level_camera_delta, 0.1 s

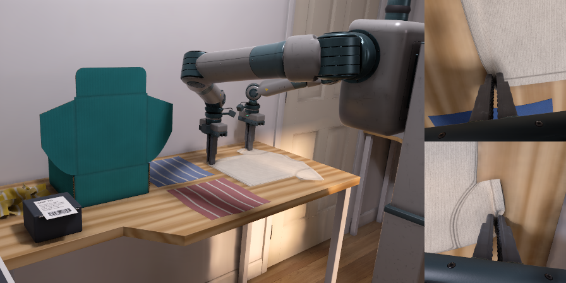R 199 532 1804, 0 100 0, -59 0 81, 8. L 26 532 1579, 0 100 0, 60 0 -80, 7. Base. Camera 547, 2 27 96, 100 -6 0

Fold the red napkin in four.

R502502498500500499501 L501502498500500500501 B500500500
